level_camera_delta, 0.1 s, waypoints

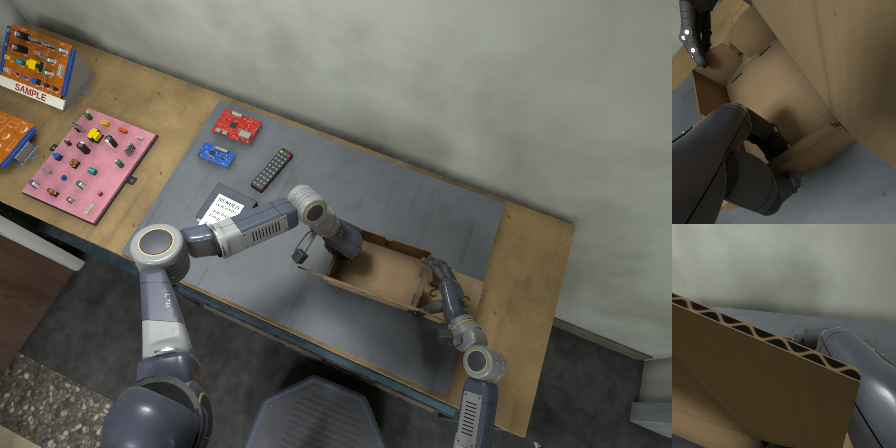R 202 1015 254, -61 69 39, 31 -25 92, 96, tips 15 -18 120, 21 111 121, 5 112 122, -14 114 118, -28 108 100. L 12 1043 344, -13 99 8, -93 -15 35, 4, tips 16 -33 123, 22 -52 122, 6 -52 120, -10 -43 52, -22 -42 51. Base. Camera 1949, 0 93 38, 100 0 0

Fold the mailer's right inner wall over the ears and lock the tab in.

R500502502499500501500t501503501i500499501m492502498r509489503l499503497 L499519498497500500497t504468485i499509496m499507497r500500505l500500500 B500500500
